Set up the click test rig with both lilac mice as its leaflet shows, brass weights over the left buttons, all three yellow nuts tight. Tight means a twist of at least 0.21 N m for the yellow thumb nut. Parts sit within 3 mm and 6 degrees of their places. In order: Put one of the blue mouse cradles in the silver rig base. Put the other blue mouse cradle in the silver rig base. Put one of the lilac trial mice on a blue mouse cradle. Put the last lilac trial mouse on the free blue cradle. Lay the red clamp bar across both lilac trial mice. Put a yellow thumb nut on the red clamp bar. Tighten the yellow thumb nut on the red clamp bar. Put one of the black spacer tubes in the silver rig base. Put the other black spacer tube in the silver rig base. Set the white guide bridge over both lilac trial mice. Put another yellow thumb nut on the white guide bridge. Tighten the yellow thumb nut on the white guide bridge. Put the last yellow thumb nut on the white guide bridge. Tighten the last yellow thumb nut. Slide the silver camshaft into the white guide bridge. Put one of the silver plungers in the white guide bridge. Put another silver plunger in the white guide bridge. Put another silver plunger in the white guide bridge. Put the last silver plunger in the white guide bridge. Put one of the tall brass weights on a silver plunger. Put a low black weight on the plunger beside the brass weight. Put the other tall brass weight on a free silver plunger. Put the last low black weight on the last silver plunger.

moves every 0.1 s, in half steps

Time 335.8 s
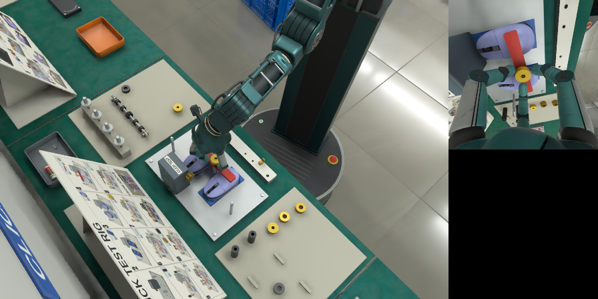C560 R499745380511599501599489509035t500474652i522513653m478513653e551676432

R500502500498398501500
R499502498498436501500
hold
hold
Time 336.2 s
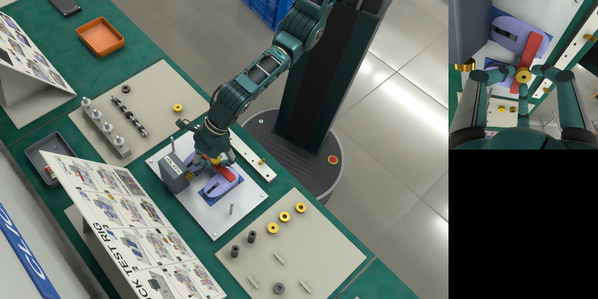C560 R499745380508600506583490554035t500474652i522513653m478513653e552678436

R501500502500500500500
hold
hold
hold
hold
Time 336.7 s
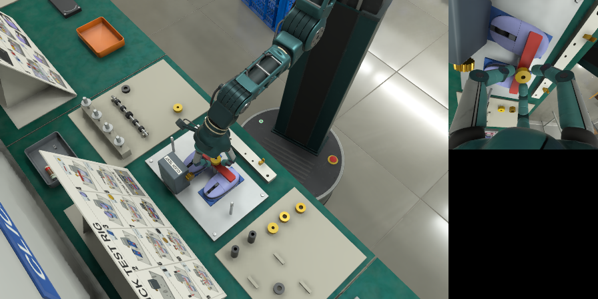C560 R499745381508600506583490554035t500474652i522513653m478513653e552678436

Rt500504501i495497500m505497500
R500500500500502500500
R500500500500506500500t500505500i495497500m505497500
R500500500500514500500t500506500i495497500m502499500
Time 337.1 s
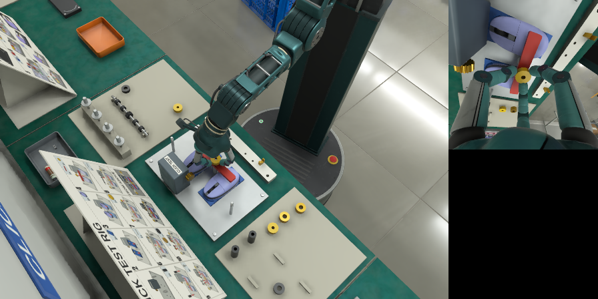C560 R499745380508600505585490552026t500478653i518511653m481511653e552678436

R500500500500534500500t500504499i495497498m504498498
R500500500502558499500t500509496i488493494m512493494
R501500502502584499500t500513493i482490489m519489490
R500500500500604500500t500512494i485491491m516491491
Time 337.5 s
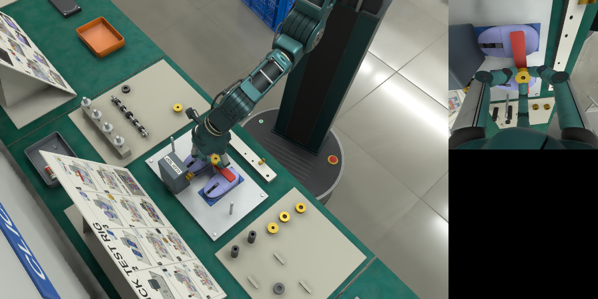C560 R499745381511599501599489504023t500480652i517510652m482510653e551676433

R500500500500614500500t500512494i484491491m517490491
R502498499500614500500t500513493i482490489m519489489
R502498499500614500500t500514493i481489489m520489489
R499498498502614499500
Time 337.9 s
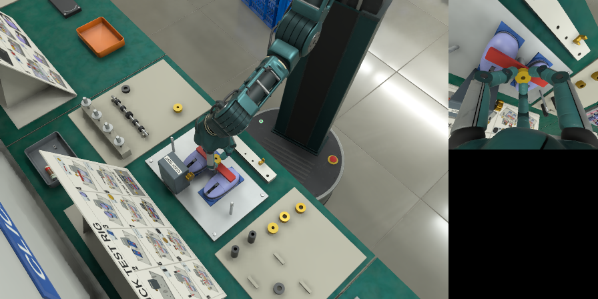C560 R499745381507599492567489427023t500481652i516510652m482510652e546671425

R499498498502614499500i481490489
R499498498500614500500
R499498498500614500500
R499498498499614498500
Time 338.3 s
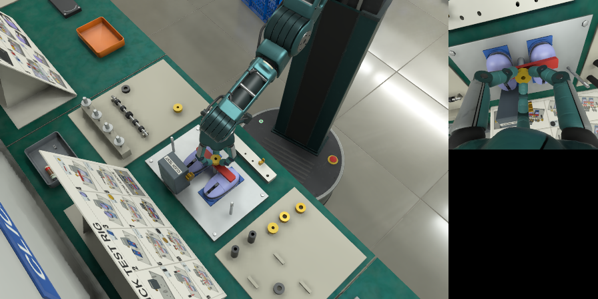C560 R499745381498599490490490401023t500480652i516510652m482510652e538663417

R499498498499614498500
R497498499499616498500
R497498499499616498500
R497498499497616499500
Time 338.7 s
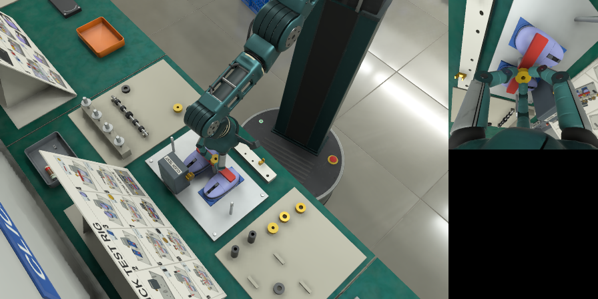C560 R499745380491599495418490444023t500480652i517510652m483510652e532658416

R497498499497614499500
R497498499497614499500
R498498501497616499500
R498498501498616501500
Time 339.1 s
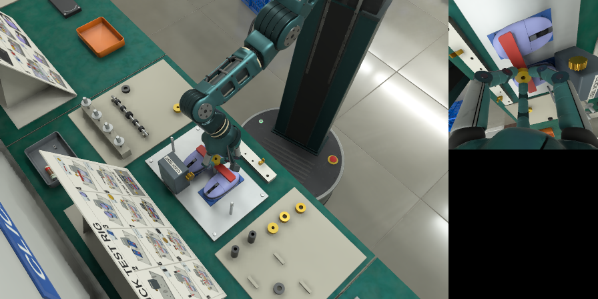C560 R499745380490599504404489525023t500480652i517510652m483510652e533665424

R498498501498614501500i481490489
R498498501496614502500i481490489
R498498501496616502500i481490489
R499498503496616502500t500514494i481491489
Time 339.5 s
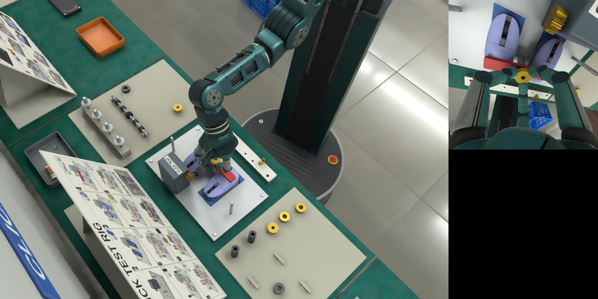C560 R499745380496599510456489589023t500480652i516510652m483510652e541673432

R499498503498616501500i481491489
R499498503498606501500i481491489
R500498500497566503500i481491489
R500498500497524503500i481491489
